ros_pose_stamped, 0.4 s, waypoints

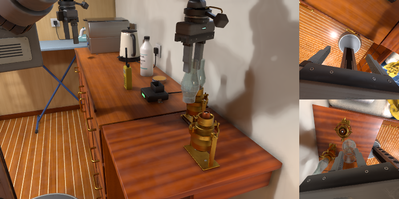R 460 -505 297, 0 1 -100, -99 -15 0, 33. L 305 86 294, 0 0 -100, 0 -100 0, 110. Camera 9 -960 490, 51 75 -43, 83 -56 1
right_pose: {position: {x: 0.4604, y: -0.5055, z: 0.2972}, orientation: {x: -0.759, y: 0.651, z: 0.004, w: 0.004}}
right_gripper: {position: 0.0334}
left_pose: {position: {x: 0.3048, y: 0.0858, z: 0.2940}, orientation: {x: 1.000, y: 0.000, z: 0.000, w: 0.000}}
left_gripper: {position: 0.1100}

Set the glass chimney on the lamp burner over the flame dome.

right_pose: {position: {x: 0.4893, y: -0.5517, z: 0.2973}, orientation: {x: -0.759, y: 0.651, z: -0.001, w: 0.000}}
right_gripper: {position: 0.0294}
left_pose: {position: {x: 0.3049, y: 0.0863, z: 0.2938}, orientation: {x: 1.000, y: 0.001, z: 0.000, w: 0.000}}
